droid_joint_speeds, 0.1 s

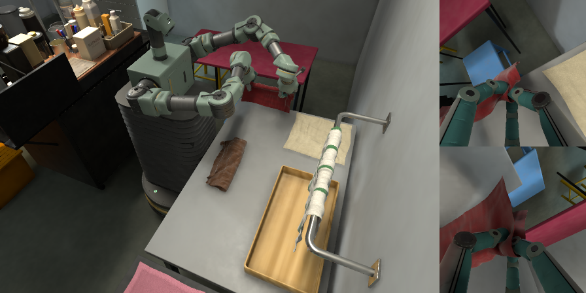R joints 97 -2 -84 99 -110 75 145, 374 231 906, 0 53 -85, -46 75 47, 14, tips 0 -15 144, -11 -5 140, -16 9 143. L joints 116 14 -126 73 -118 119 6, 581 230 906, 0 53 -85, 100 -3 -2, 6, tips 0 -1 146, 13 -9 146, -13 -9 146. Torso joints 206. Base. Camera 779 -950 1769, -31 61 -73, 91 41 -4

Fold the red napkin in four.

[-0.18, 0.13, -0.07, 0.22, -0.21, -0.16, 0.13, 0.91, 0.000, 0.000, 0.000, 0.000, 0.000, 0.000, 0.000, 0.000, 0.000, -0.14, -0.10, -0.02, -0.02, -0.06, -0.04, 0.16, 1.00, 0.000, 0.000, 0.000, 0.000, 0.000, 0.000, 0.000, 0.000, 0.000, 0.000, 0.000, 0.000, 0.00]
